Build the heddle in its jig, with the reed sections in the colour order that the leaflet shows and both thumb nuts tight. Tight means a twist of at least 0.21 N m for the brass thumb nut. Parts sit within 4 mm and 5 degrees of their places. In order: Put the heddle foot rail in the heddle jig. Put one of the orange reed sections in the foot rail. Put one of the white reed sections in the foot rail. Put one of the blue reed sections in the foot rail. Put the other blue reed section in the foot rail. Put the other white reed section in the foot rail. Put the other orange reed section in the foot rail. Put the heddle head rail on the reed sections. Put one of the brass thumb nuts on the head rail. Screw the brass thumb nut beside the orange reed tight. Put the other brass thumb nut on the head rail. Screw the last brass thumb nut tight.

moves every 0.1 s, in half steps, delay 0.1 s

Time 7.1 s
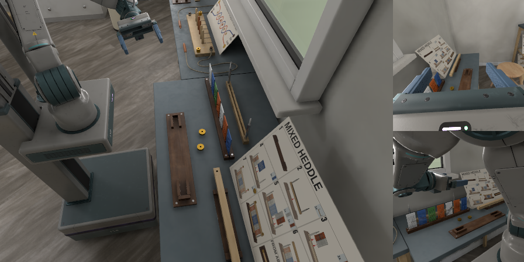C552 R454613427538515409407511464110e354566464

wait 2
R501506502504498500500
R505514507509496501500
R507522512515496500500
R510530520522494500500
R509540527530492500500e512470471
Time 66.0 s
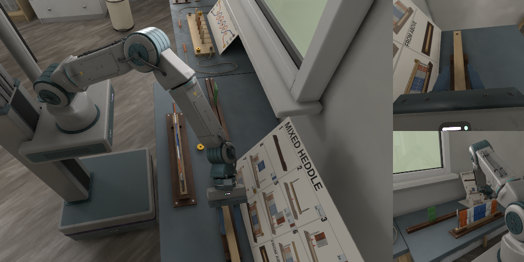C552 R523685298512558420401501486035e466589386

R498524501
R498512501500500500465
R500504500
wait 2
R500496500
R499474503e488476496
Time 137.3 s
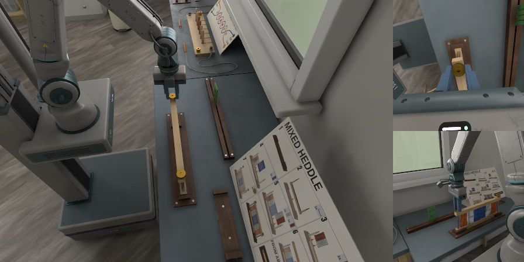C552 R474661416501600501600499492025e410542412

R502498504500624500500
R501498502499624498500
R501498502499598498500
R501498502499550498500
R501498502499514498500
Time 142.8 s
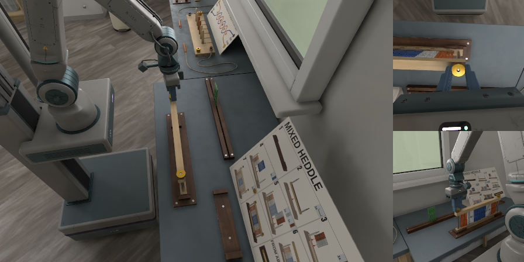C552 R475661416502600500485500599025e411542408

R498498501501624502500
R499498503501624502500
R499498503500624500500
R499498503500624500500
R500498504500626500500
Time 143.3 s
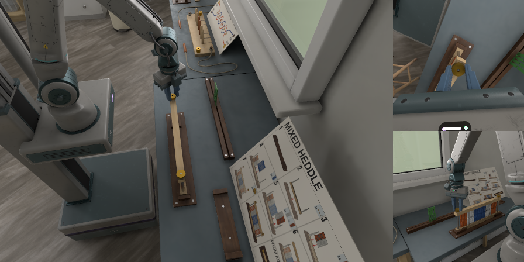C552 R475661416501600501576499566025e410542410

R500498504500626500500
R500498504500624500500
R500498504500624500500
R502498504500624500500
R502498504499624498500
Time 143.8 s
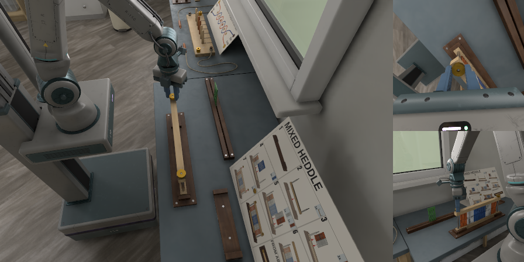C552 R474661416500600501587500450025e410542414

R502496504499598498500
R502496504499550498500
hold
hold
R500500500500500500500
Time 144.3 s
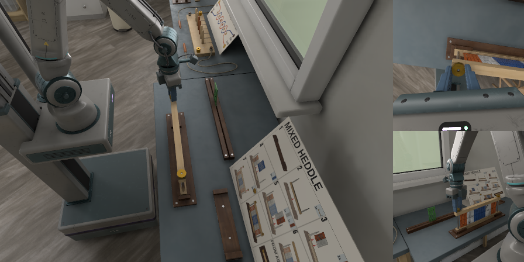C552 R474661416500600501536501407025e410543417

hold
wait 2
R500500500500498500511
hold
R500500500500496500500
R500498500501460497500
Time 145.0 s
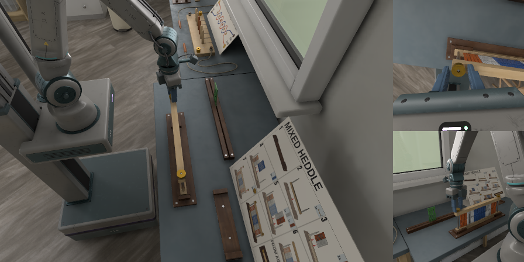C552 R474661416500600501537501407036e410543417

R501498502501414497500
R500498500500386500500
R503500501500380500500
R502500499500378500500
R500500500500378500500
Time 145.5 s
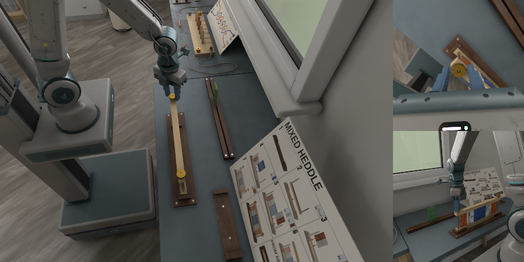C552 R475660416501600501589500455036e410542414

R500500500500378500500
R500500500500378500500
R500498500500378500500
R500500500502380499500
R500500500502380499500
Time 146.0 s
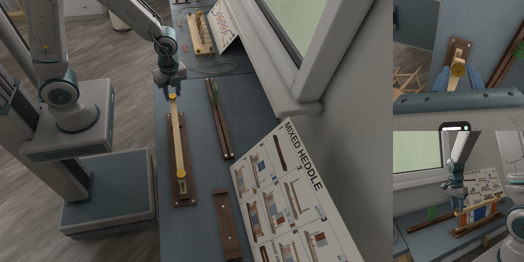C552 R475660416501600501580499559036e410542410

R500500500500378500500
R500500500500378500500
R500500500500378500500
R500500500500378500500
R500500500500378500500
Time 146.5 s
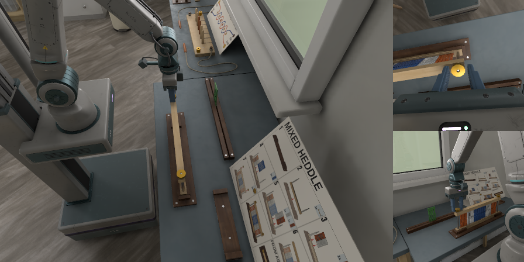C552 R475660416501600501484499599036e411542407

R500500500500378500500
R500500500500378500500
R500500500499380498500
R500500500501380497500
R500500500502378499500
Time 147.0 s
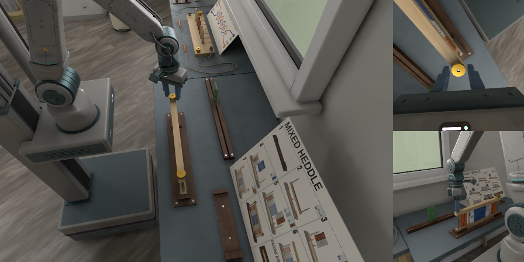C552 R475660416501600501405501531036e411542404

R500500500500378500500
R500500500500378500500
R500498500500380500500
R500500500500408500500
R500500500499442498464
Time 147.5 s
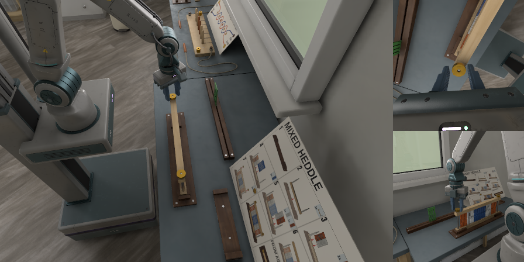C552 R475660416501600501429501429036e412542401

R500500500502472499500
R500500500502490499500
hold
R500500500500504500500
R500500500500538500500
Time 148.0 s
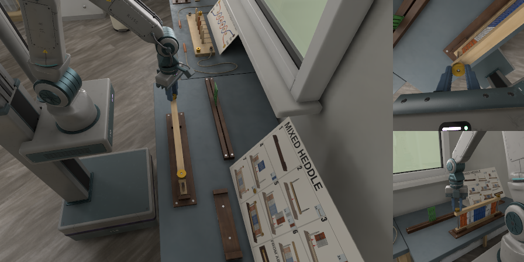C552 R474660416501600501451502413025e412542400

R500500500500582500500
R500500500500608500500
R500498500500614500500
R500498500501614502500
R500500500501616502500
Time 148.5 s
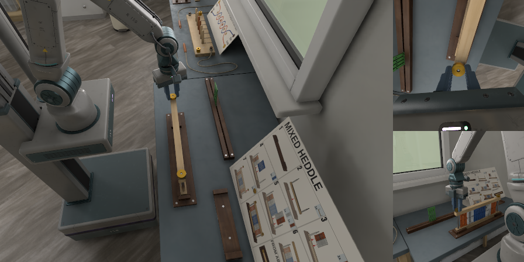C552 R475660416502600501407502464025e411542402

R500500500501616502500
R499498498501616502500
R499498498501616502500
R498500501501614502500
R498500501501614502500
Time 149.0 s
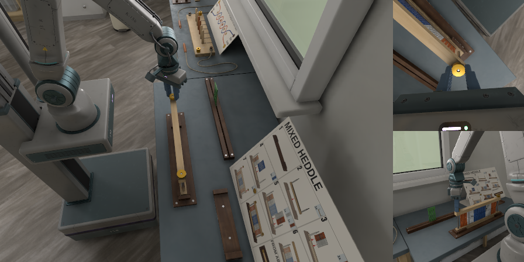C552 R475660416502600501422501562025e411542405

R498500501501616502500
R500498500501616502500
R498498501501616502500
R498498501501616502500
R498498501501614502500
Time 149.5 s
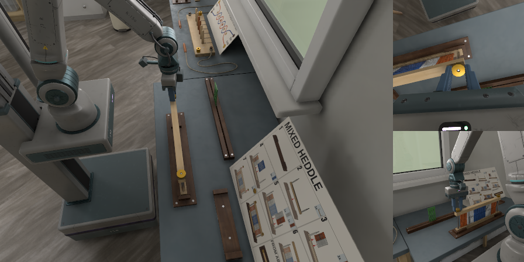C552 R475661416501600501514499599025e411542408

R499498503501614502500
R499498503500616500500
R499498503500616500500
R499498503500614500500
R501498502500614500500
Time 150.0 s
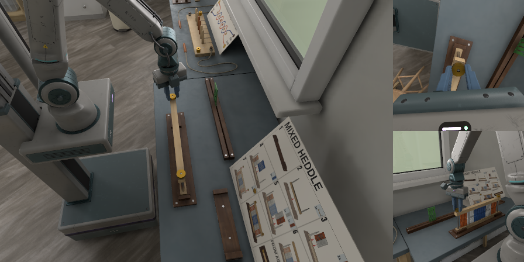C552 R475661416501600501593499538025e410542410

R501498502500616500500
R501498502500616500500
R501498502500612500500
R501498502500578500500
R501498502499536498500
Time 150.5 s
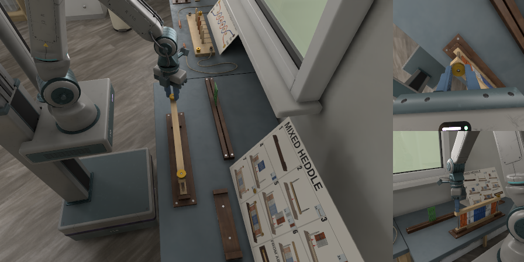C552 R474661416500600501581500441025e410542414

hold
hold
R501498502502504499520
hold
R501498502500502500500
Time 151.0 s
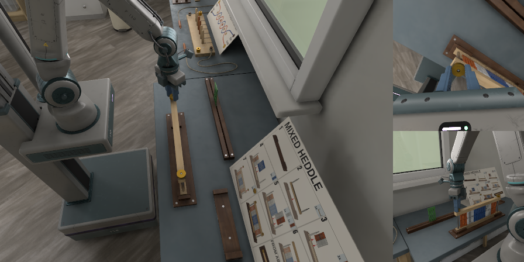C552 R475661416501600501571500429030e410542414

hold
R500498500
R500490500500488500500
R500476500500474500505
R500454500502456499500
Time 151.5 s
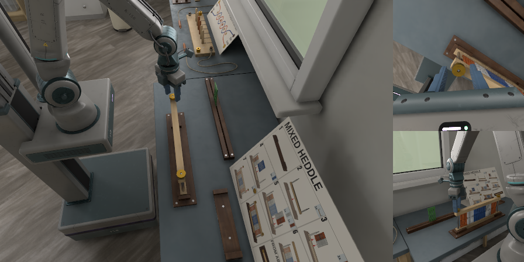C552 R475660416501600501572500431045e409542414

R500432500506440498514
R501414502511434495500
R502402504516436496506
R502414504516450498500
R500440504513466499500
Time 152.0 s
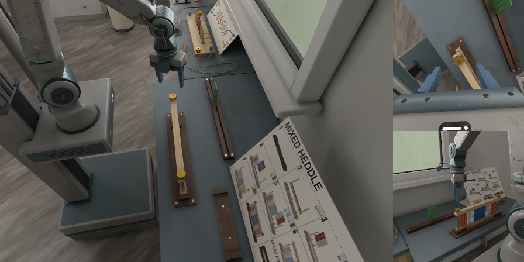C552 R475641417502600508597500474070e398539406

R501470502506482500500
hold
R500498500
R500500500500500500500
hold
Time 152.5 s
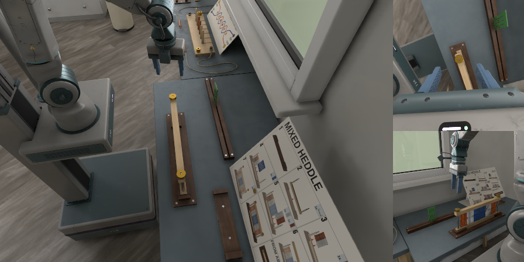C552 R474633417502599514600500491070e394538403

hold
hold
hold
hold
hold
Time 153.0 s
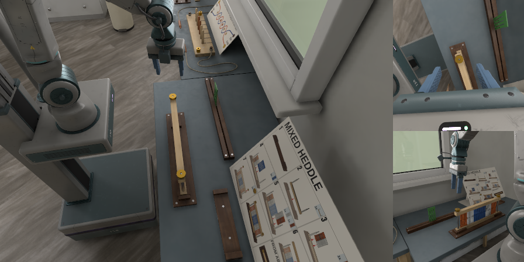C552 R474633417502599514600500491070e394538403

hold
hold
hold
hold
hold
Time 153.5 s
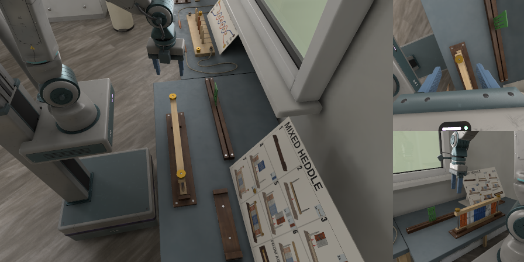C552 R474633417502599514600500491070e394538403

done
